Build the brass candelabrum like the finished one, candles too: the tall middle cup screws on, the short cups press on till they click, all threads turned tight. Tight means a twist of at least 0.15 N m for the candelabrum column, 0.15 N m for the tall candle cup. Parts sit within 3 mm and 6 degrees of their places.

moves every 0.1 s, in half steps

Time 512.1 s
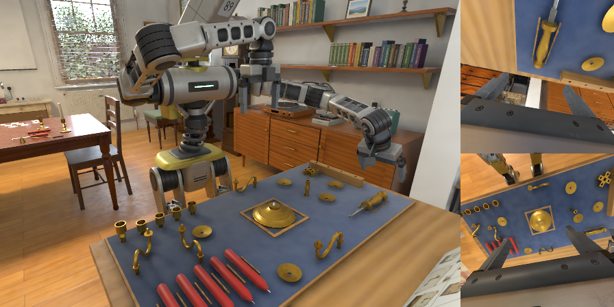C520 R524538444501600500582499557110e462495409 L626592447540587529441500581110e585537500

R494502385500492498500e468556456
R482512363500494500500e460560456
R476516385500496502500e461550466
R481512434e480530482
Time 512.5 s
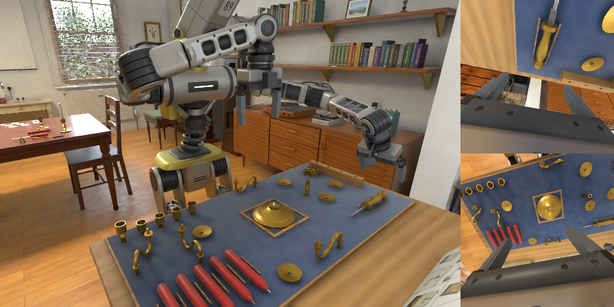C520 R520540419501600501580499560110e454507401 L626593447540587529442500581110e585537500

R492504479498500502500
R500500498
hold
hold
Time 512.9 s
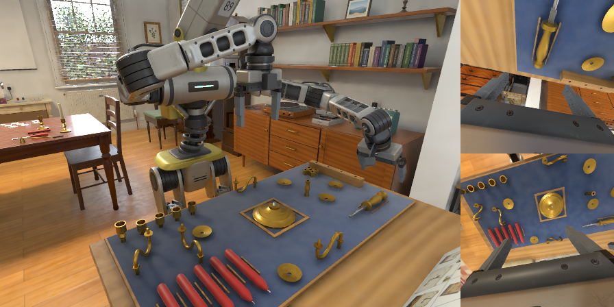C520 R520541418500600500580500560110e453508400 L626593447540587529441500581110e585537500

L500526500500500498476
L500554502500498498460
L498578502500498500460
L498584500500498500473
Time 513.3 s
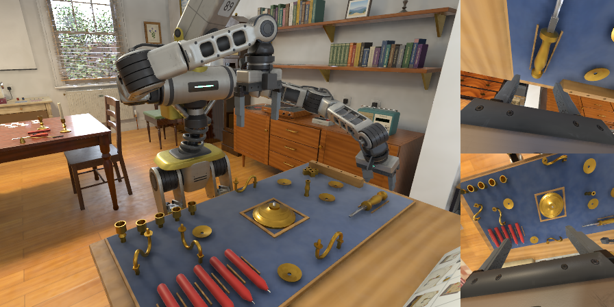C520 R520541418500600500580500560110e453508400 L626605448540587530441500580053e583541499

L498574500
L500554500
L500540500
L500532500
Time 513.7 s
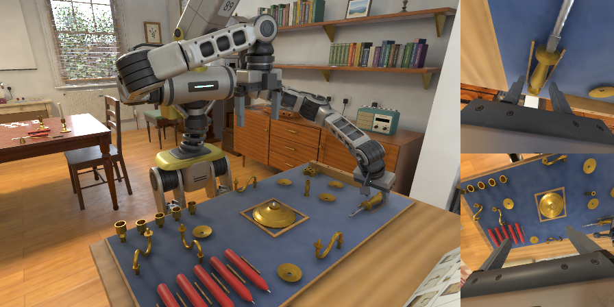C520 R520541418500600500580500560110e453508400 L626616448540586530440500580050e580547496

L500518500
hold
hold
L500500500500500500460
L500500500500500500460
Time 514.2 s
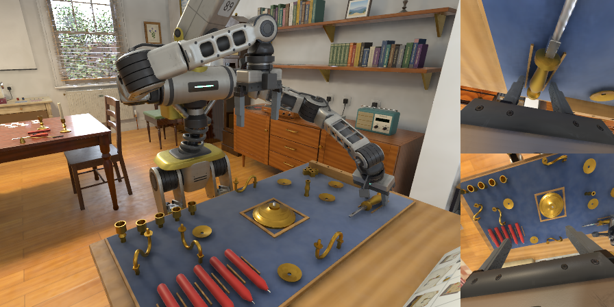C520 R520541418500600500580500560110e453508400 L626617448541586530440500580050e579548495

L500500500500500500460
hold
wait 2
L500480500
L496462500500500502500
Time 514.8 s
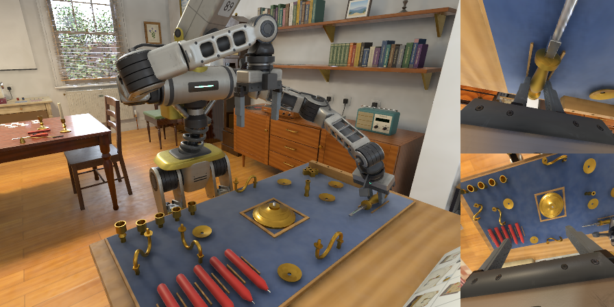C520 R520541418500600500580500560110e453508400 L626615448540586530440500580028e579547496

L480454496493500507500
L454458493486500517500
L421458488474500533500
L395454485465500549500
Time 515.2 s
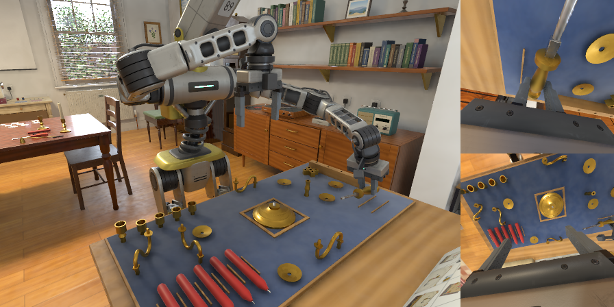C520 R520541418500600500580500560110e453508400 L614607446524595517441501580028e584543504

L377452481460500556500
L369454480457500560500
L366458476455500562500
L366462474456498560500
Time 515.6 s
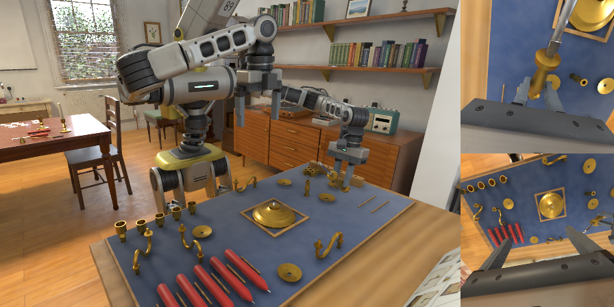C520 R520541418500600500580500560110e453508400 L590599442488599491441500581028e588544519

L366466472456498558500
L364468472458500556500
L366474470460500554500
L369480468463500550500
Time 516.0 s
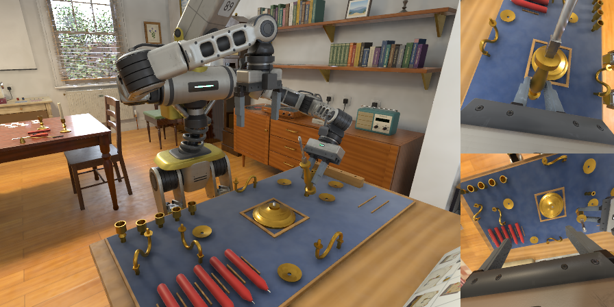C520 R520541418500600500580500560110e453508400 L559593436448576461440500580028e587550529

L375486469467500547500
L385492470470500541500
L410500474479500530500
L439506484486500517500
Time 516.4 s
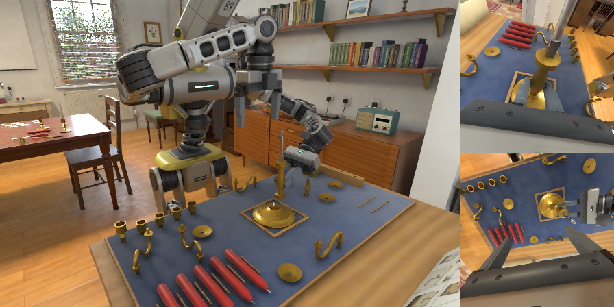C520 R520541418500600500580500560110e453508400 L539592431433554450440500580028e582560530

L469504491493498507500
hold
L500498500500500502500
hold
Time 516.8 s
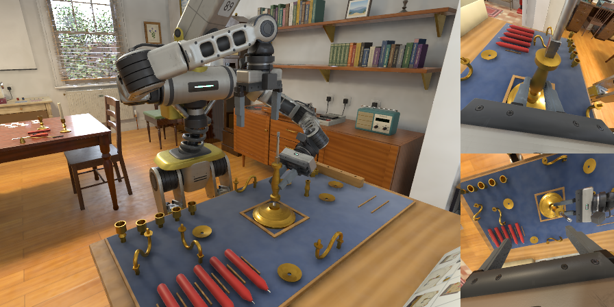C520 R520541418500600500580500560110e453508400 L535593430431551448440500580028e581562530

hold
hold
L498502500
L498506500
L498510500
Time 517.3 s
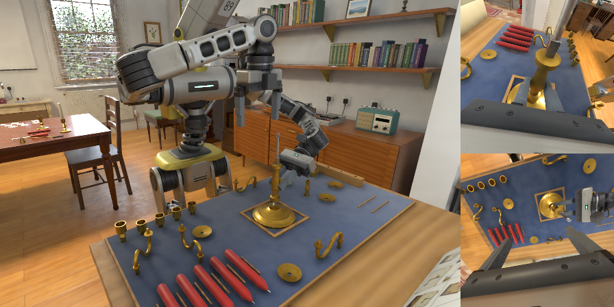C520 R520541418500600500580500560110e453508400 L535593430431551448440500580028e581562530

L500510500
L500510500498500500500
L500508500
L500508500
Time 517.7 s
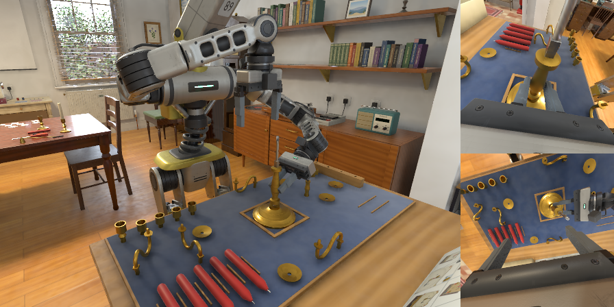C520 R520541418500600500580500560110e453508400 L535596430431551448440501580028e580563530

L500510500
hold
hold
hold
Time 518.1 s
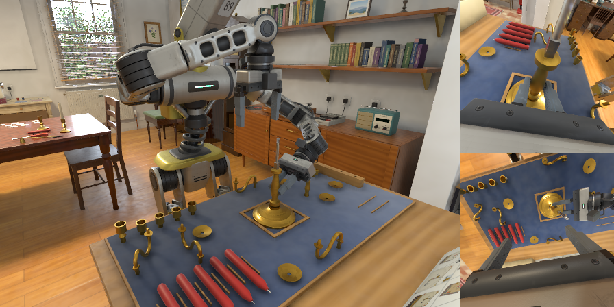C520 R520541418500600500580500560110e453508400 L535597430431550448440501580028e580564530

R519506514e513486509
R539512528500500500461e530472521
R549518535e539480526
R547522535
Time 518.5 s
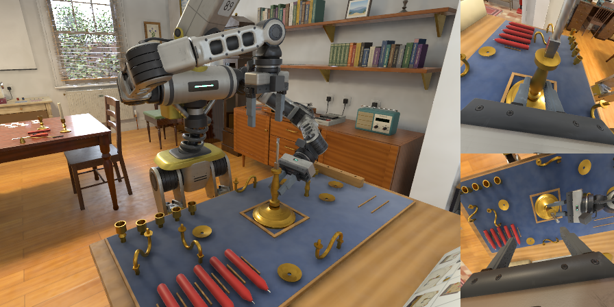C520 R525542422500600500580500560089e459504404 L535597430431550448440501580028e580564530

R539526530
R533528526
R530538521
R524548519500500500460
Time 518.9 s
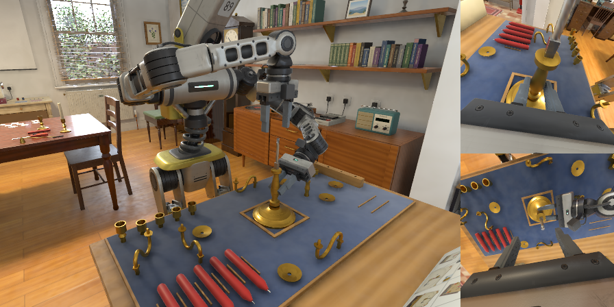C520 R534549429500600500580500560071e466507408 L535597430431550448440501580028e580564530

R515554512500500500460
R506556505500500500464
R500558500
R498558498
